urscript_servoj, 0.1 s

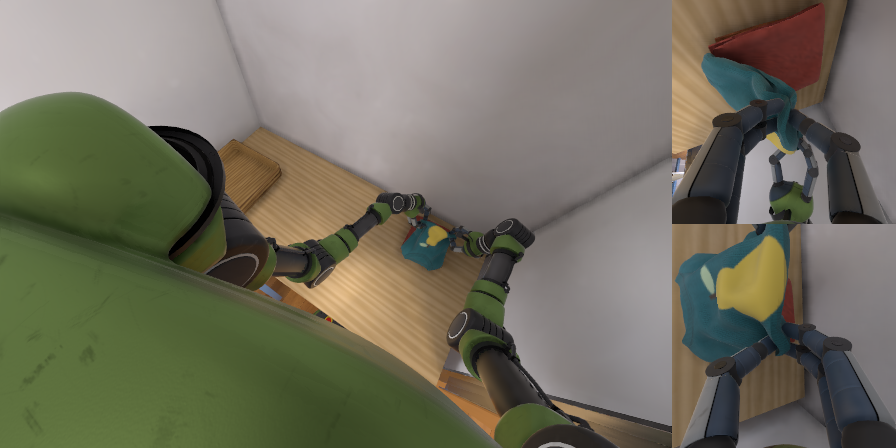R joints 3 23 67 18 -103 -20, 646 -154 187, 45 46 -76, 85 5 53, 0, tips 0 -12 144, 12 6 146, -12 3 146. L joints -14 14 73 45 -31 158, 639 -26 187, 18 -52 -83, 91 -24 34, 2, tips 0 11 144, 12 -8 146, -12 -8 146. Torso joints 822. Base. Camera 88 34 1008, 38 25 -89, 55 -84 0
servoj([0.0604, 0.3979, 1.1768, 0.3212, -1.7900, -0.3467]) # right
rq_move(255) # right
set_thumb([0.000, -0.012, 0.144]) # right
set_index([0.012, 0.006, 0.146]) # right
set_middle([-0.012, 0.003, 0.146]) # right
servoj([-0.2452, 0.2413, 1.2681, 0.7796, -0.5403, 2.7566]) # left
rq_move(251) # left
set_thumb([0.000, 0.011, 0.144]) # left
set_index([0.012, -0.008, 0.146]) # left
set_middle([-0.012, -0.008, 0.146]) # left
set_torso([0.822])
set_base([0.000, 0.000, 0.0000])

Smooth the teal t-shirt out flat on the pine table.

servoj([0.0421, 0.4246, 1.1308, 0.2905, -1.7531, -0.3109]) # right
set_thumb([0.000, 0.009, 0.133]) # right
set_index([0.012, -0.013, 0.137]) # right
set_middle([-0.012, -0.014, 0.137]) # right
servoj([-0.2490, 0.2739, 1.2149, 0.7710, -0.5142, 2.7236]) # left
rq_move(255) # left
set_thumb([0.000, -0.010, 0.134]) # left
set_index([0.012, 0.009, 0.138]) # left
set_middle([-0.012, 0.008, 0.138]) # left
set_base([0.000, 0.000, 0.0002])
